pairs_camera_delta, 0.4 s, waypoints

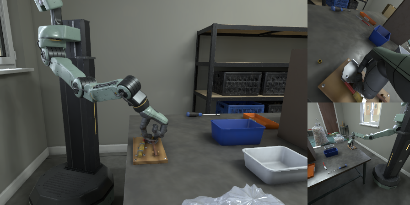R -2 159 809, -10 96 28, 95 1 31, 0, tips 22 42 128, 25 68 130, 8 54 76, -13 52 68. Base. Camera 361, 1 -98 -22

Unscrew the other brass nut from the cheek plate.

position x=-1 y=+1 z=+0 rotation rx=-2.2 ry=+19.9 rz=+5.6 grip=+6 thumb thumb_x=+0 thumb_y=-4 thumb_z=+0 index index_x=-1 index_y=+4 index_z=+0 middle middle_x=+0 middle_y=+0 middle_z=+2 ring ring_x=+0 ring_y=-1 ring_z=+2 | base forward=+0 left=+0 turn_left=+0.0
